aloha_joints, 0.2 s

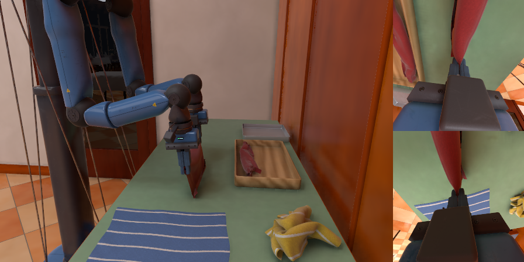R joints 6 -3 110 0 -102 -96, 430 -253 103, 8 0 -100, 100 0 8, 5. L joints -32 7 99 -2 -102 -59, 434 8 104, 8 0 -100, -100 0 -8, 6. Torso joints 728. Base. Camera 568 -1043 468, -12 95 -29, 99 13 -1
[-0.553, 0.114, 1.733, -0.043, -1.775, -1.030, 0.06, 0.110, -0.050, 1.918, 0.004, -1.786, -1.679, 0.06, 0.728, 0.000, 0.000, 0.000]

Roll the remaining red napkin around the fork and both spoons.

[-0.581, 0.078, 1.839, -0.065, -1.819, -1.011, 0.04, 0.115, -0.094, 2.025, 0.008, -1.813, -1.678, 0.04, 0.728, 0.000, 0.000, 0.000]
